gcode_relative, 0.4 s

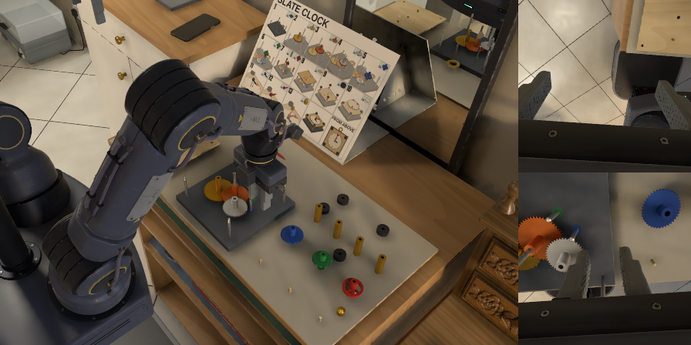R 422 -208 108, 0 0 -100, 1 -100 0, 30. L 364 340 338, 0 0 -100, 0 -100 0, 110. Base. Camera -46 -748 914, 46 53 -71, 76 -65 1

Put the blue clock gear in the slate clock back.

T1 G91 G1 X26.1 Y-66.4 Z-7.5 A0.2 B0.2 C0.0 S30.3
T2 G91 G1 X0.1 Y-0.4 Z0.1
